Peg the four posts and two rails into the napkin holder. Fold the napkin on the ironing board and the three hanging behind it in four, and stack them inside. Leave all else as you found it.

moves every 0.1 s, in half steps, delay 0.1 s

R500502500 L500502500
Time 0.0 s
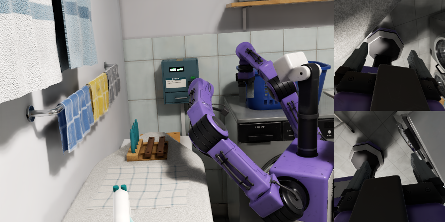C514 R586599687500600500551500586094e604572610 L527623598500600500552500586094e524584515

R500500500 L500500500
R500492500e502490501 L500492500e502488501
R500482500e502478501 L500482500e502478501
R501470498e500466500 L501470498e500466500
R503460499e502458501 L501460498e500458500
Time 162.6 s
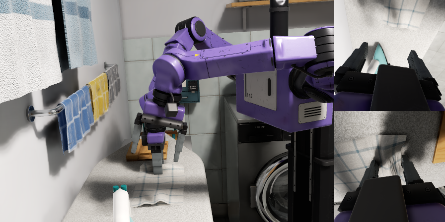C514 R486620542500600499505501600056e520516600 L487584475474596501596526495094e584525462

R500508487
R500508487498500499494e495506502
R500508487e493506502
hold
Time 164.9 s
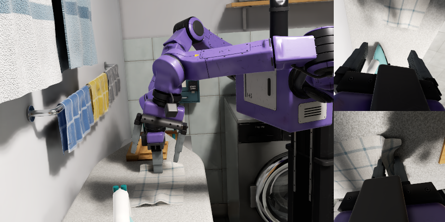C514 R486620540500600494505506600024e519515602 L487584475474596501596526495094e585525462

R501504509
R501504509500500500494
R500504511
R500504511500500500494
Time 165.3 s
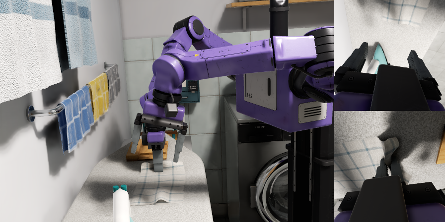C514 R486620541500600494505506600012e519515602 L487584475474596501596526495094e585525462

R500506511500500500494
R500506511
hold
hold
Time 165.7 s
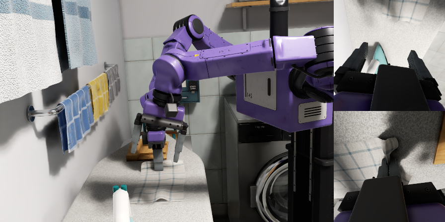C514 R486620543500600494505506600006e519514603 L487584475474596501596526495094e585525462

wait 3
R500494500
R499484497
R499474496
R500468494
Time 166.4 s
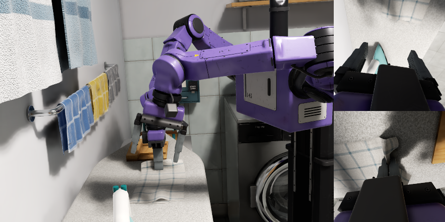C514 R486619543500600494505506600006e519513604 L487584475474597501596526495094e584525462

R499456491502500501500
R498442489504500499500
R498434487
R498432487504500499500
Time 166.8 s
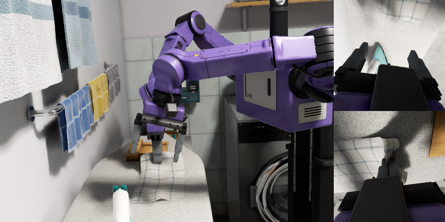C514 R486611542500600495505505600006e521510605 L487584475474596501596526495094e584525462

R498430487504500499500
R498430489504500499500e511486506
R498430489504500499500e509488505
R497432490504500499500
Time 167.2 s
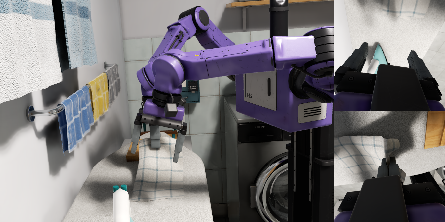C514 R486598539500600498505502600006e524507605 L487584475474596501596526495094e584525462

R494430498
R494430506
R492428512
R490428516
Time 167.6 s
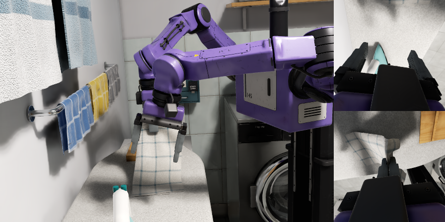C514 R485586538500600500505500600006e526504607 L487584475474597501596526495094e585525462

R488428515
R488428515
R489428513
R488430515
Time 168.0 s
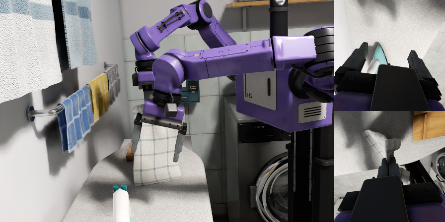C514 R483572541500600499505501600006e528500610 L487584475474596501596526495094e585525462

R487438525
R484448535
R483454543e497488533
R484458541
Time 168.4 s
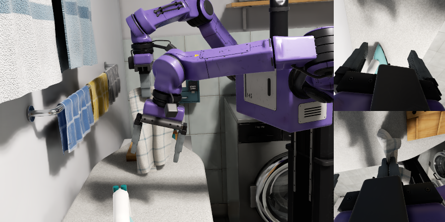C514 R480558545500600499505501600006e529498614 L487584475474596501596526495094e585525462

R488472528
L500502500
hold
hold
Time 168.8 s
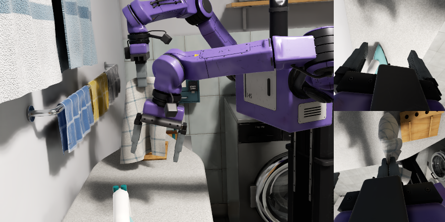C514 R478552551500600499505501600006e529497618 L487584475474596501596526495094e585525462

hold
hold
hold
hold
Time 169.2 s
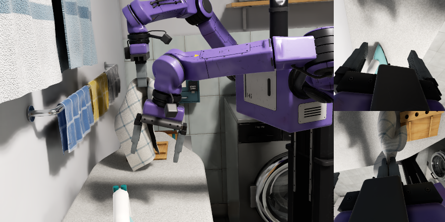C514 R478552550500600500505500600006e529497618 L487584475474596501596526495094e585525462

hold
hold
hold
hold
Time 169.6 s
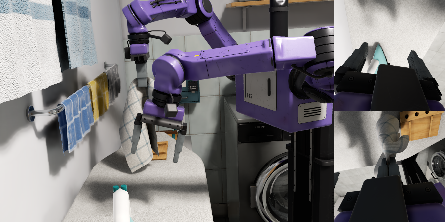C514 R478553550500600500505500600006e529497618 L487584475474596501596526495094e584525462

hold
hold
hold
hold
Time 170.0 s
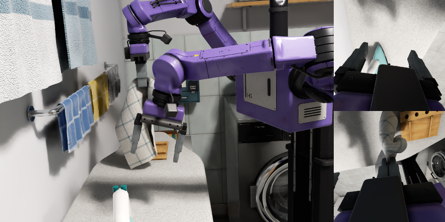C514 R478553550500600500505500600006e529497618 L487584475474596501596526495094e584525462

hold
hold
hold
hold
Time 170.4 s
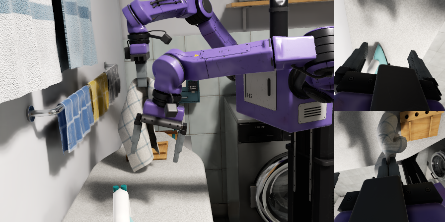C514 R478553550500600500505500600006e529497618 L487584475474596501596526495094e584525462

hold
hold
hold
hold
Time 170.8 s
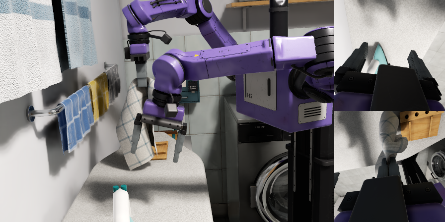C514 R478553550500600500505500600006e529497618 L487584475474596501596526495094e584525462

hold
hold
hold
hold
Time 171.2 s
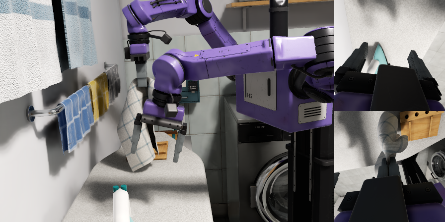C514 R478553550500600500505500600006e529497618 L487584475474596501596526495094e584525462

hold
hold
hold
hold
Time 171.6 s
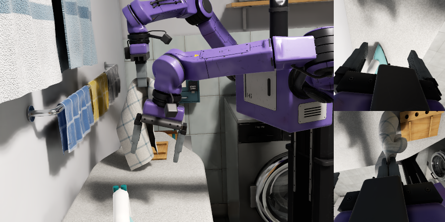C514 R478553550500600500505500600006e529497618 L487584475474596501596526495094e584525462

hold
hold
hold
hold
